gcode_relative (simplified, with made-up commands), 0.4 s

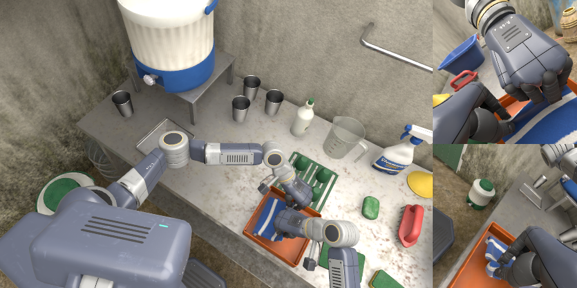R 394 -183 84, 0 1 -100, 0 100 1, 0, tips 15 35 126, 19 49 125, 6 45 63, -10 43 56, -22 42 51. L 491 -184 85, -9 -13 -99, 0 99 -13, 0, tips 16 -35 126, 17 -51 125, 6 -45 63, -10 -43 56, -22 -42 51. Base. Camera 81 -129 1009, 44 28 -85, 56 -83 1

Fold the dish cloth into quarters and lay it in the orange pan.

T1 G91 G1 X0.4 Y-37.8 Z-46.2
T2 G91 G1 X0.2 Y-38.0 Z-46.5 A-4.9 B0.1 C0.2 S0.2
